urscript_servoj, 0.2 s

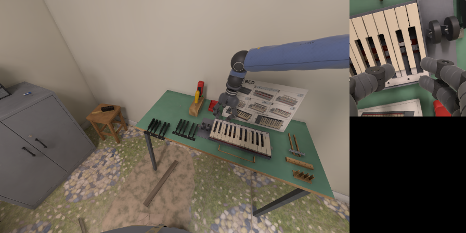R joints 109 32 -119 101 -68 11 96, 785 -179 127, 2 0 -100, 49 87 1, 37, tips 0 -31 176, 15 28 178, -15 28 177. Torso joints 686. Base. Camera 131 4 704, 71 14 -69, 19 -98 -1
servoj([1.8994, 0.5511, -2.0850, 1.7577, -1.1869, 0.1939, 1.6821])
rq_move(193)
set_thumb([0.000, -0.031, 0.176])
set_index([0.015, 0.028, 0.178])
set_middle([-0.015, 0.028, 0.177])
set_torso([0.686])
set_base([0.000, 0.000, 0.0000])

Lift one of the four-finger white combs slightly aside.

servoj([1.9148, 0.6071, -2.1008, 1.7852, -1.2002, 0.1903, 1.5947])
rq_move(191)
set_index([0.015, 0.030, 0.178])
set_middle([-0.015, 0.030, 0.178])
set_base([0.000, 0.000, 0.0002])
